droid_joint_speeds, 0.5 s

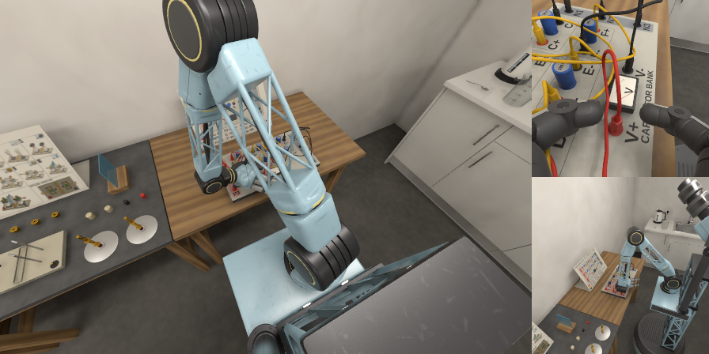R joints -13 38 15 138 -73 70 -97, 472 -48 68, 13 -86 -50, -98 -18 6, 36, tips 0 -30 157, 30 124 157, 0 30 160, -30 124 158. Torso joints 509. Base. Camera 4 173 788, 51 -24 -83, -43 -90 0

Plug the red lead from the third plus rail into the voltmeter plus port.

[-0.04, -0.11, 0.08, -0.02, 0.16, 0.05, -0.11, 0.68, 0.000, -0.007, -0.001, 0.000, 0.000, 0.000, 0.000, -0.002, 0.000, 0.000, 0.000, 0.000, 0.001, 0.000, 0.000, 0.000]
